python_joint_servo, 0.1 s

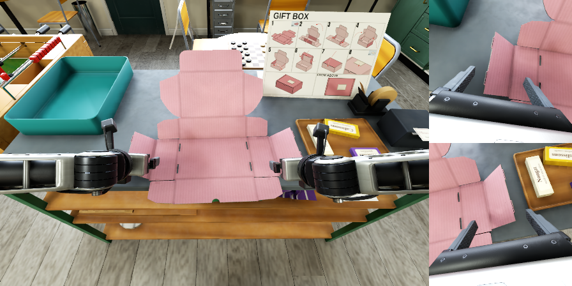R joints 75 57 -116 130 -164 72 95, 400 -220 895, 62 -8 -78, 1 -99 11, 106. L joints 65 58 -103 128 -164 74 87, 412 221 896, 62 9 -78, 1 -99 -11, 105. Torso joints 480. Base. Head 0 52. Camera 115 0 1346, 62 0 -78, 0 -100 0
right.servo_j([1.310, 0.988, -2.032, 2.272, -2.869, 1.264, 1.652])
right.gripper.move(0.106)
left.servo_j([1.129, 1.012, -1.795, 2.238, -2.854, 1.285, 1.523])
left.gripper.move(0.105)
torso.move(0.480)
base.move(0.000, 0.000, 0.000)
head.move(0.000, 0.901)

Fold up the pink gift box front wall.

right.servo_j([1.309, 0.986, -2.030, 2.270, -2.868, 1.266, 1.651])
left.servo_j([1.127, 1.010, -1.796, 2.235, -2.856, 1.285, 1.524])
